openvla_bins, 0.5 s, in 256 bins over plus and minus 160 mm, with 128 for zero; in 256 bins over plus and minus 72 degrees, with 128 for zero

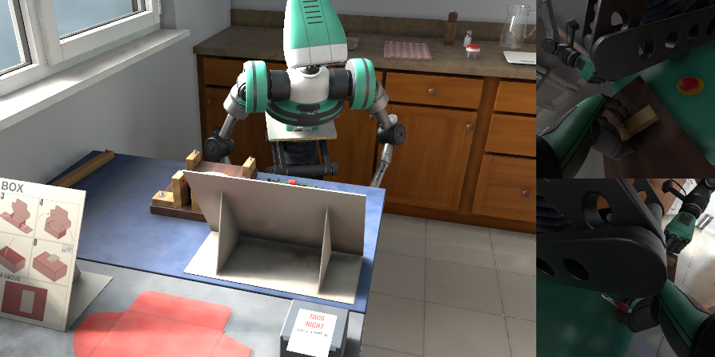R 66 271 2203, -4 70 71, 99 -5 10, 14, tips 15 33 124, 23 62 125, 6 62 125, -10 43 56, -22 42 51. L 293 266 2172, -2 89 45, 100 6 -7, 36, tips 15 -21 124, 23 -72 125, 7 -72 125, -10 -39 65, -21 -39 59. Base. Camera 1542, 0 -89 -46

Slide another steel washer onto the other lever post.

128 128 128 128 128 128 0 128 128 128 128 128 128 128 128 128 128 128 128 128 128 128 128 128 128 128 128 127 71 128 124 128 128 131 128 128 132 129 128 127 129 128 128 128 128 128 128
